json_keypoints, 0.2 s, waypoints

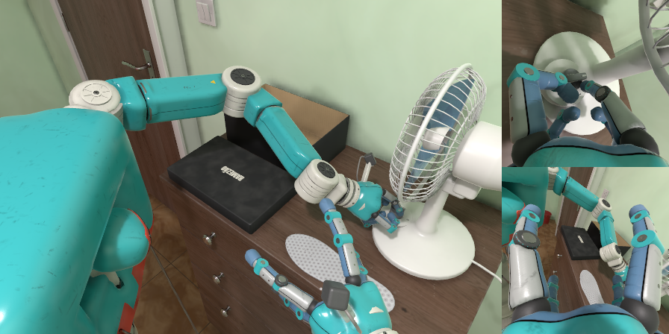R 399 -86 297, -35 93 -7, 87 30 -41, 126, tips 0 -73 123, 72 0 123, 0 72 123, -72 0 123. L 651 169 62, 86 -2 -51, 51 -2 86, 5, tips 0 0 123, 19 0 91, 0 -19 91, -19 0 91. Camera 345 -349 673, -1 76 -65, 100 -4 -6
{"right": {"points": [441.7, -198.2, 305.5, 336.3, -107.8, 326.8, 462.6, -64.5, 267.6], "thumb": [0.0, -72.5, 123.2], "index": [72.4, 0.0, 123.3], "middle": [0.0, 72.4, 123.3], "ring": [-72.4, 0.0, 123.3]}, "left": {"points": [547.9, 172.0, 122.7, 657.8, 168.9, 73.0, 645.0, 169.4, 51.0], "thumb": [0.0, -0.1, 123.4], "index": [19.4, 0.0, 90.6], "middle": [0.0, -18.9, 90.9], "ring": [-19.4, 0.0, 90.6]}}

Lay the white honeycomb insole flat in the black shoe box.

{"right": {"points": [441.5, -198.2, 305.6, 336.0, -107.8, 326.9, 462.4, -64.5, 267.8]}, "left": {"points": [531.1, 169.9, 131.3, 641.0, 166.8, 81.6, 628.2, 167.3, 59.6], "thumb": [0.0, -0.2, 123.4], "index": [19.5, 0.0, 90.5], "middle": [0.0, -19.4, 91.4], "ring": [-19.5, 0.0, 90.5]}}
